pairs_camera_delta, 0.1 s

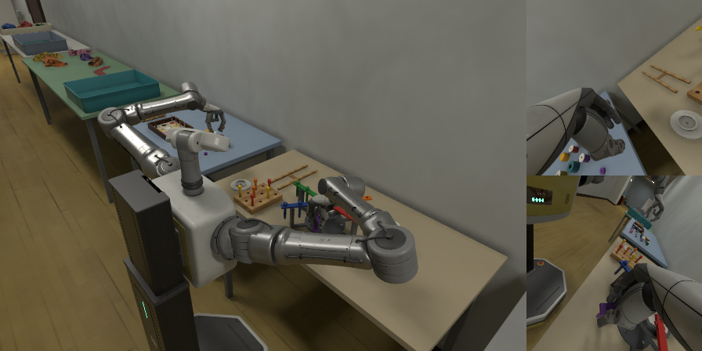R 196 176 1289, 0 86 52, -61 -41 68, 12, tips 16 36 135, 25 64 136, 6 64 135, -11 43 68. L -229 -222 1717, 1 85 52, -79 32 -51, 28, tips 15 -28 134, 26 -73 136, 7 -73 135, -11 -43 71. Base. Camera 952, -1 -85 -52

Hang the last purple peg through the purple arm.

R: position x=+0 y=-2 z=-1 grip=+2 thumb thumb_x=+0 thumb_y=-1 thumb_z=+0 index index_x=+0 index_y=+1 index_z=+0 middle middle_x=+0 middle_y=+1 middle_z=+0 ring ring_x=+0 ring_y=+0 ring_z=+0 | L: position x=+0 y=+0 z=+0 grip=+1 thumb thumb_x=+0 thumb_y=+0 thumb_z=+0 index index_x=+0 index_y=+0 index_z=+0 middle middle_x=+0 middle_y=+1 middle_z=+0 ring ring_x=+0 ring_y=+0 ring_z=+0 | base forward=+0 left=+0 turn_left=+0.0
